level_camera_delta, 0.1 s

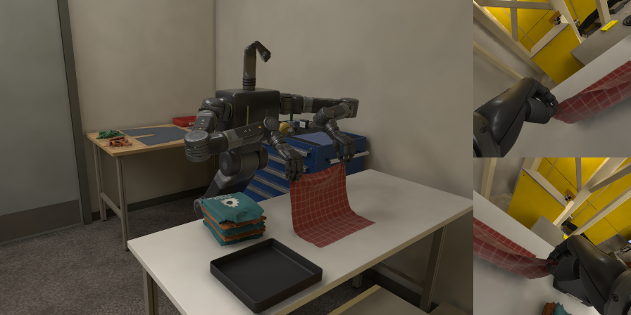R 232 462 1279, 12 98 -16, 58 -20 -79, 0, tips 15 43 123, 21 55 126, 4 50 126, -12 47 122, -28 49 109. L 468 450 1458, 12 98 -16, -58 20 79, 0, tips 15 -45 122, 21 -55 126, 4 -54 124, -13 -51 122, -27 -52 109. Base. Camera 1482, 0 29 96, 100 -2 0

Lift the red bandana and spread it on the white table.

R492514510502500502500t501513495i499491496m500494497r500501500 L493514511502500502501t502491496i499510496m500501500r500500500l500500500 B500500500
